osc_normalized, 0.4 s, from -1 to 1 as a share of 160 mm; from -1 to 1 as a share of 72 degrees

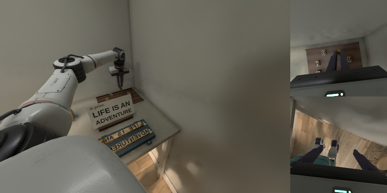R 275 -182 225, -1 0 -100, 0 -100 0, 128. L 484 704 91, 7 29 -95, 97 -24 0, 13. Base. Head 45 34. Camera 135 63 450, 58 59 -56, 71 -70 0

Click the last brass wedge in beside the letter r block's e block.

[0.000, 0.000, 0.000, 0.000, 0.000, 0.000, -1.00, 0.000, 0.000, 0.000, 0.000, 0.000, 0.000, 1.00, -0.607, 0.000, -0.001, 0.000, 0.000]
